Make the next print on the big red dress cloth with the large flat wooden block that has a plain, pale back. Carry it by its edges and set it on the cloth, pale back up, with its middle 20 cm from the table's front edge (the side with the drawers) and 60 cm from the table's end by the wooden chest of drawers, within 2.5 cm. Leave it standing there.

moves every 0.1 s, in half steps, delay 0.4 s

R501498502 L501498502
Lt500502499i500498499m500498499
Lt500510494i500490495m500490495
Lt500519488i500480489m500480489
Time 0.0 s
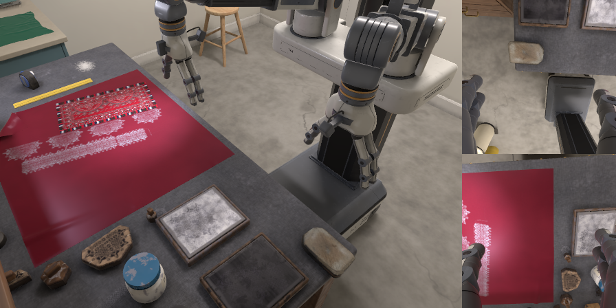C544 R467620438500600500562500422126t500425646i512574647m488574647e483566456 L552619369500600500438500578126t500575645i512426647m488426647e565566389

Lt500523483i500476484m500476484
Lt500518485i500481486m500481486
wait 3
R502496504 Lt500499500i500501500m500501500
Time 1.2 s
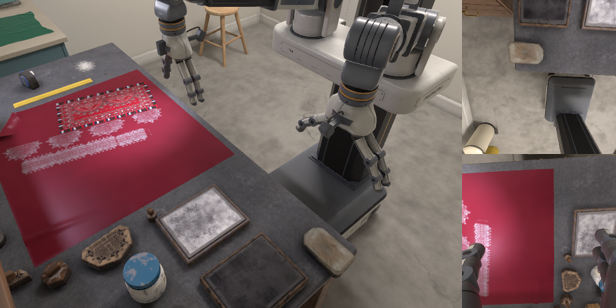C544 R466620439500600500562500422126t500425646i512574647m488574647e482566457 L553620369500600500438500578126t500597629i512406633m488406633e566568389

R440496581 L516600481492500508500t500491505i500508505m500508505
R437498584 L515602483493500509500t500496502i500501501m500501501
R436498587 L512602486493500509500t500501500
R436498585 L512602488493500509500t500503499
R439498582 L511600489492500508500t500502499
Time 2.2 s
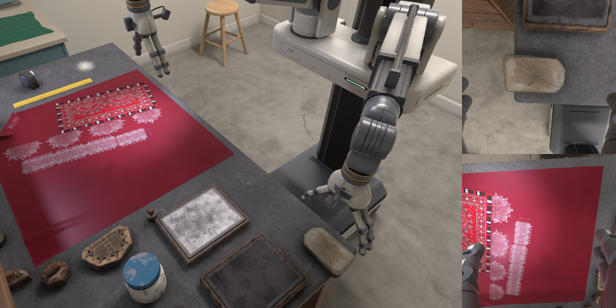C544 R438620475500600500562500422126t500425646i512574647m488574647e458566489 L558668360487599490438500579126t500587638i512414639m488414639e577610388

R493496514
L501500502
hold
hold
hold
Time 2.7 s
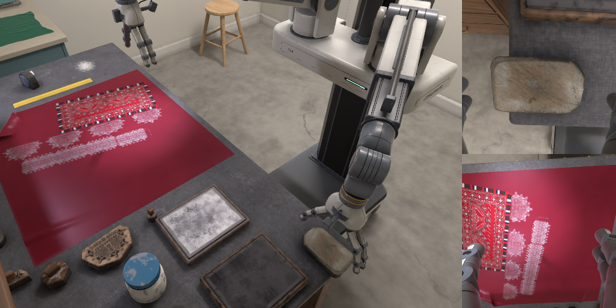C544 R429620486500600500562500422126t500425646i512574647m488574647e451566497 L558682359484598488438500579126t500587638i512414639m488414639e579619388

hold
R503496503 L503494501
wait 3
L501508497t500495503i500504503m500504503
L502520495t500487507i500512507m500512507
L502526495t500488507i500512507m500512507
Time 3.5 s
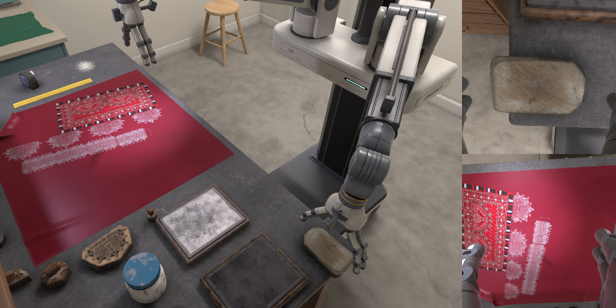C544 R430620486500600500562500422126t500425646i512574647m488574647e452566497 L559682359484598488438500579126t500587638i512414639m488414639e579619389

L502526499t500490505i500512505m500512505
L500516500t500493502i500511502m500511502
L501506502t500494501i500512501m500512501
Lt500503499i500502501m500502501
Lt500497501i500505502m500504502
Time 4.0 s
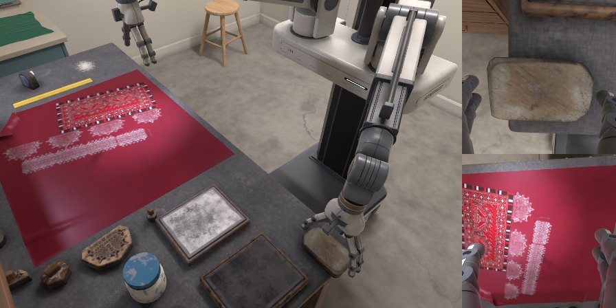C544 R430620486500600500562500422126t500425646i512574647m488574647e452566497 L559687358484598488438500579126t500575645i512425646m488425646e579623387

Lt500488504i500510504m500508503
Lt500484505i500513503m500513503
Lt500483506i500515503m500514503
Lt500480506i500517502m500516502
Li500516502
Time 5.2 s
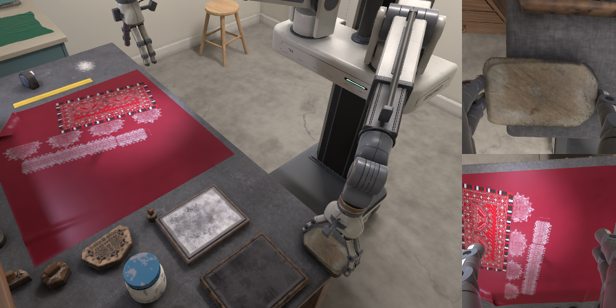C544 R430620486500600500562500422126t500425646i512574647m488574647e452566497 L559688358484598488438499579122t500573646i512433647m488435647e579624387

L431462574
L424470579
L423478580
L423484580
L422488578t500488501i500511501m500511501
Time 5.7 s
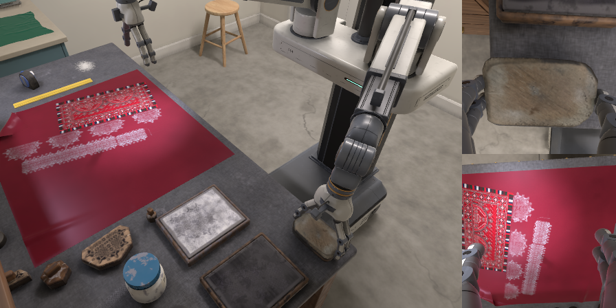C544 R430620486500600500562500422126t500425646i512574647m488574647e451566497 L549679368485598488438500579122t500573646i512433647m488434647e570616399

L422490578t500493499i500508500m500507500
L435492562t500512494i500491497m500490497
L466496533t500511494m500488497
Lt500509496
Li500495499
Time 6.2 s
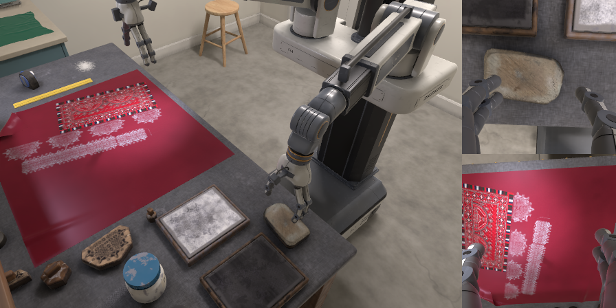C544 R430620486500600500562500422126t500425646i512574647m488574647e451566497 L528675389485598487438500579085t500552651i512450649m488450649e554613416

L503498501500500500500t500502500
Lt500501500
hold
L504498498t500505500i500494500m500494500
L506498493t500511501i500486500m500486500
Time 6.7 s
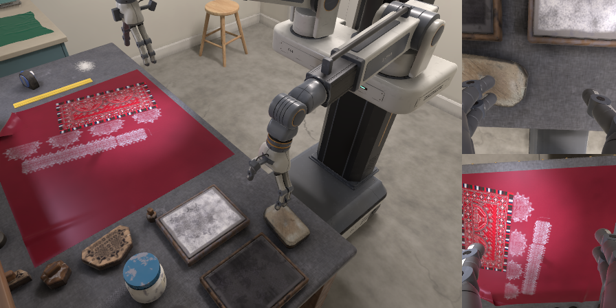C544 R430620486500600500562500422126t500425646i512574647m488574647e451566497 L522674395484598488438500579104t500561646i512440646m488440647e550613419

L512500486500502500500t500520495i500479495m500478495
L521502476500504500500t500518493i500481492m500481492
L529506466500506500500t500514492
L535508459500506500500t500509495
L536510457500506500500t500504497
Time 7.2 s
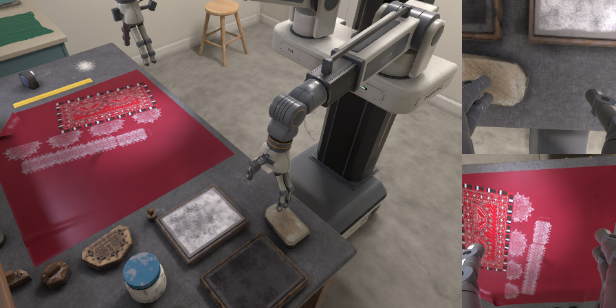C544 R430620486500600500562500422126t500425646i512574647m488574647e451566497 L522675394485598488438500579125t500571646i512429646m488429647e551613418

L536514457500506500500t500501499
L532518463500506500500t500499500
L525518472500506500500
L518516480500504500500
L509514490
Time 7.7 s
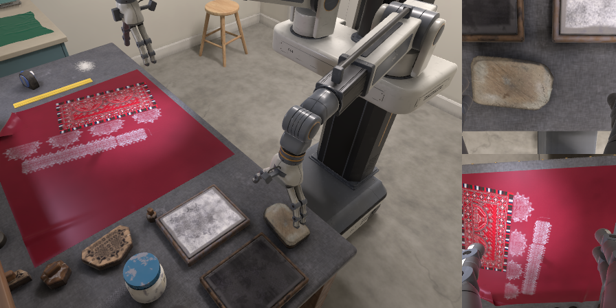C544 R430620486500600500562500422126t500425646i512574647m488574647e451566497 L530677384484598489443500582126t500588637i512414639m488414639e557615408

L503508497500502500500
L503502501
hold
hold
hold
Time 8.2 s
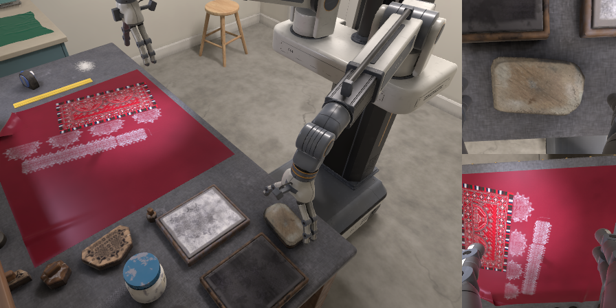C544 R430620486500600500562500422126t500425646i512574647m488574647e451566497 L535682378484598490446500584126t500588637i512414639m488414639e560619404

L502506499t500493505i500506505m500506505
L501516497t500489507i500511507m500511507
L501524497t500489507i500512507m500512507
L502524499t500489504i500514504m500514504
L503514501t500491502i500512502m500512502
L503504501i500511501m500512501
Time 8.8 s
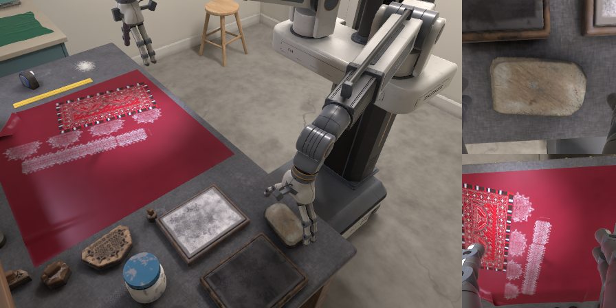C544 R430620486500600500562500422126t500425646i512574647m488574647e451566497 L535684378484598490446500584126t500584640i512416641m488416641e560621403

Lt500504499i500501501m500501501
Lt500496502i500506503m500504503
Lt500487505i500511504m500509504
Lt500486505i500514504m500513504
Lt500482506i500517502m500516501
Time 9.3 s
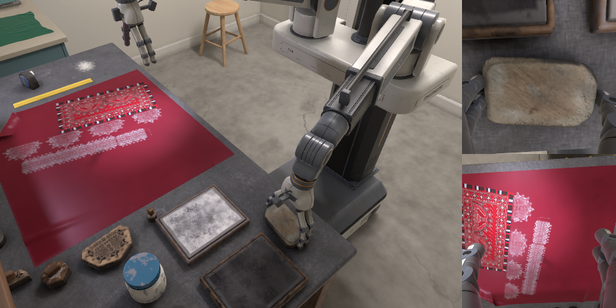C544 R430620486500600500562500422126t500425646i512574647m488574647e451566497 L535688378484598490446500584124t500574644i512432646m488433646e560624403

Li500517502
Lt500481505
Li500515502
L501498502
L499488503
L496476506
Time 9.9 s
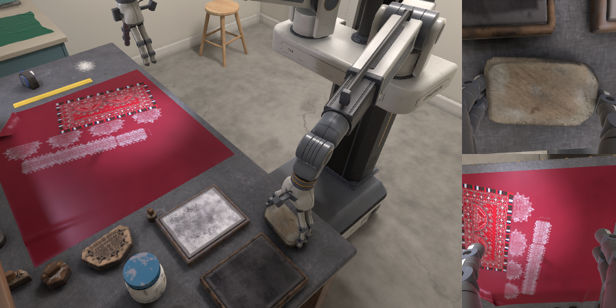C544 R430620486500600500562500422126t500425646i512574647m488574647e451566497 L535688378483598490446499584122t500574646i512434647m488436647e561624403

L483462522
L467452540
L450452557
L438460569500498500500
L429470575
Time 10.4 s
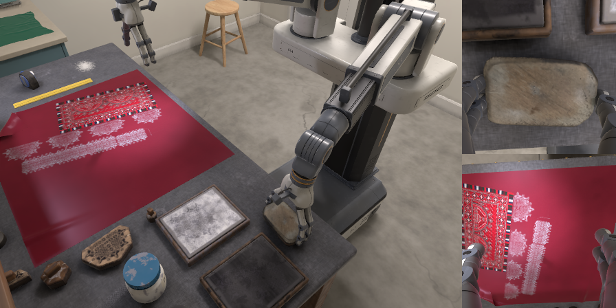C544 R430620486500600500562500422126t500425646i512574647m488574647e451566497 L533683381484598490446500584122t500574646i512434647m488435647e559621405

L427478576500496500500
L427482574
L424486573500498500500
L422488573501498502500
L421490571501496502500t500482505i500517503m500515503
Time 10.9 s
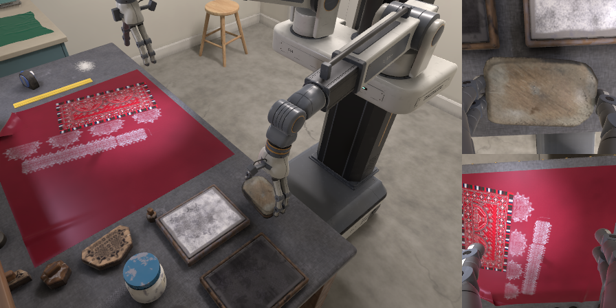C544 R429620486500600500562500422126t500425646i512574647m488574647e451566497 L515675399485598489444500583122t500574646i512434647m488435647e546614419

L422492569
L420494568500498500500
L417496567500498500500
L417498567501496502500
L418500564
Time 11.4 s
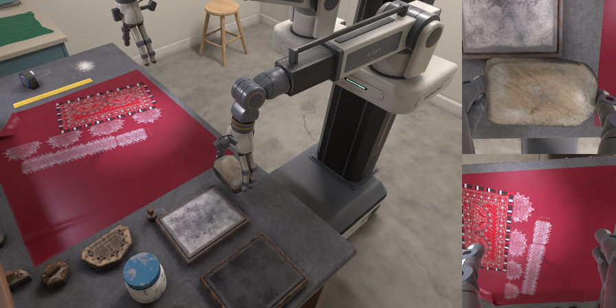C544 R429620486500600500562500422126t500425646i512574647m488574647e451566497 L496673415485598489442500582122t500574646i512434647m488435647e528612434

L418502562501498502500
L414504559500498500500
L413508557500496500500
L414514555
L421522550501498502500
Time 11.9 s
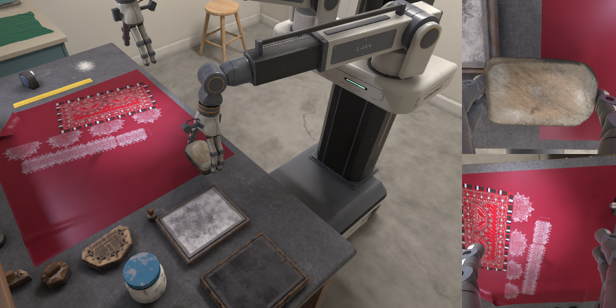C544 R429620486500600500562500422126t500425646i512574647m488574647e451566497 L474674432485598488440500580122t500574646i512434647m488435647e507613447

L435530538
L454534525
L476528514
L492518506t500483505m500516503
L500508500
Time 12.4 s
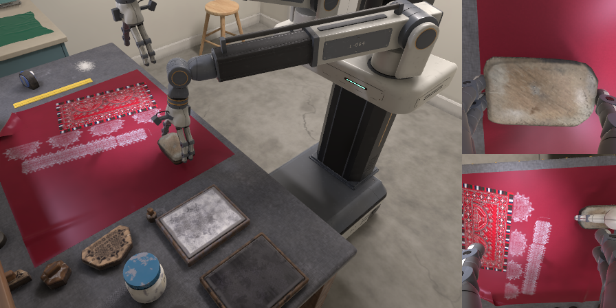C544 R429620486500600500562500422126t500425646i512574647m488574647e452566497 L453680445486598488438501579122t500574646i512434647m488435647e486618457

hold
hold
hold
hold
hold
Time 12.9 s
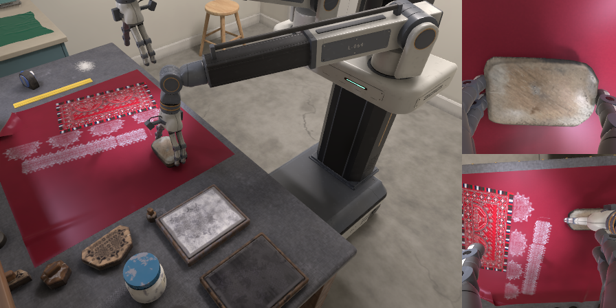C544 R429620486500600500562500422126t500425646i512574647m488574647e452566497 L449685447485598488438500579122t500574646i512434647m488436647e482622459

L504496498
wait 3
L503502501
L503510501
L501510502
L501506502
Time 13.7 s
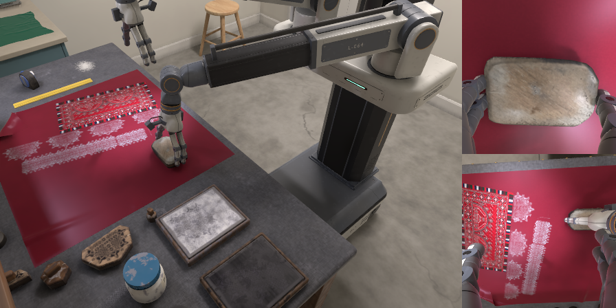C544 R429620486500600500562500422126t500425646i512574647m488574647e452566497 L449685447485598488438500579122t500574645i512434647m488436647e483622458

hold
hold
hold
L502500499t500492503i500508502m500507502
L502502499t500499500i500500501m500500501
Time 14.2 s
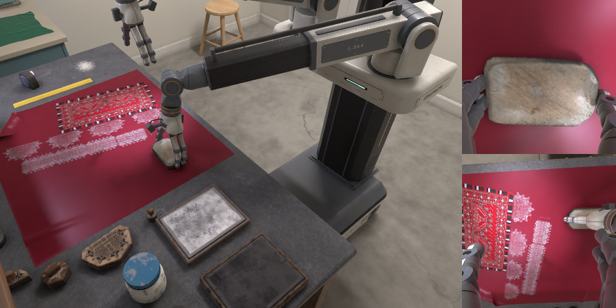C544 R429620486500600500562500422126t500425646i512574647m488574647e451566497 L449687447485598488438500579122t500574645i512434647m488436647e483624459

L503500501t500501500i500498500m500499500
L503496501t500502499i500498500m500498500
L503494501t500503499i500497500m500497500
L500490500t500507496i500489497m500488497
L502482499t500510494i500486494m500485494
L504472500t500505496
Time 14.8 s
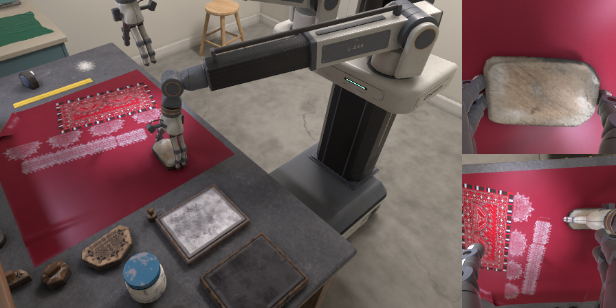C544 R429620486500600500562500422126t500425646i512574647m488574647e451566497 L449688447485598488438500579126t500577645i512432647m488434648e483625458

L509450501m500493496
L516430498
L528418495m500498499
L536418494
L533436495
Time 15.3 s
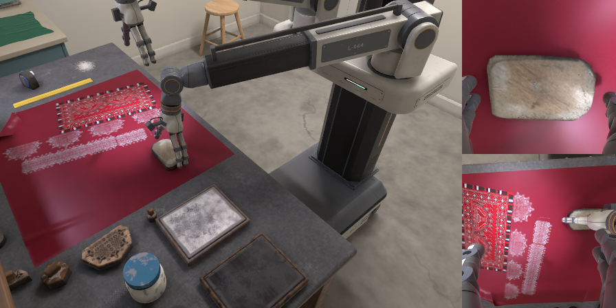C544 R429620486500600500562500422126t500425646i512574647m488574647e451566497 L449684447485598488438500579126t500585640i512418642m488419643e483620459

L524460496
L514480498
hold
hold
hold
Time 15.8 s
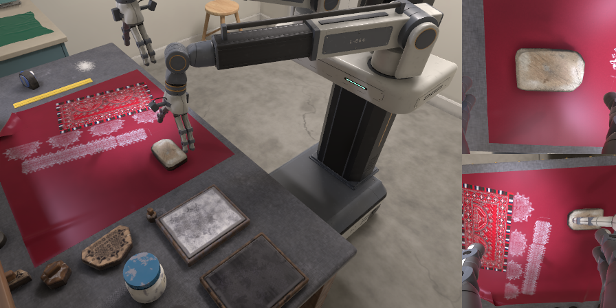C544 R429620486500600500562500422126t500425646i512574647m488574647e451566497 L456666446485598488438500579126t500584639i512417641m488417641e490606458

hold
hold
hold
hold
hold
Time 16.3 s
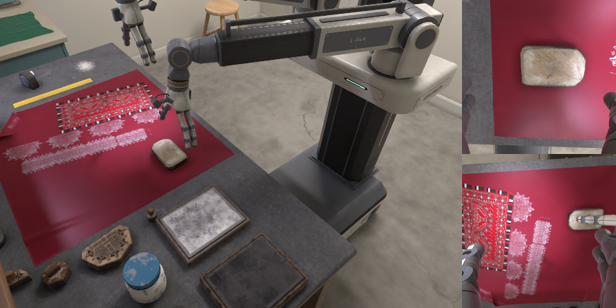C544 R429620486500600500562500422126t500425646i512574647m488574647e451566497 L457665445485598488438500579126t500584639i512417641m488417641e491605458

hold
hold
hold
hold
hold
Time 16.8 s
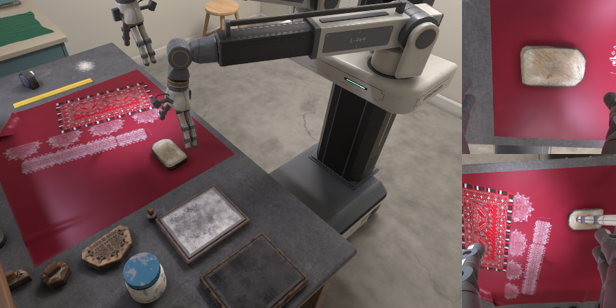C544 R429620486500600500562500422126t500425646i512574647m488574647e451566497 L457665445485598488438500579126t500584639i512417641m488417641e491605458

done
